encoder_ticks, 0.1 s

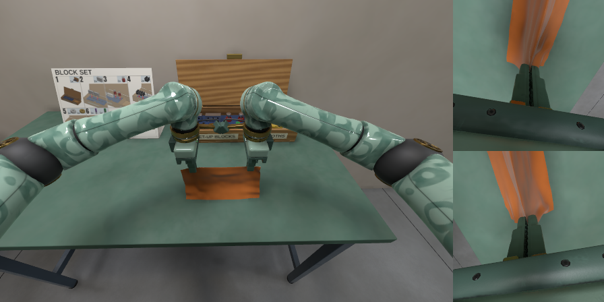R joints 85 22 -73 94 123 -127 22, 499 -74 967, 1 1 -100, 100 4 1, 2. L joints 87 26 -75 96 125 -127 25, 493 101 967, -1 1 -100, -100 -3 1, 2. Torso joints 301. Base. Head 0 43. Camera 164 0 1342, 73 0 -68, 0 -100 0
3018,2293,1219,3116,3445,603,2295,2,3036,2342,1194,3145,3476,608,2334,2,301,0,0,2048,2047,2537

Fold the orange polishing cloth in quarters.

3047,2296,1217,3125,3485,588,2322,2,3070,2339,1186,3140,3515,592,2343,3,300,0,0,2048,2048,2537
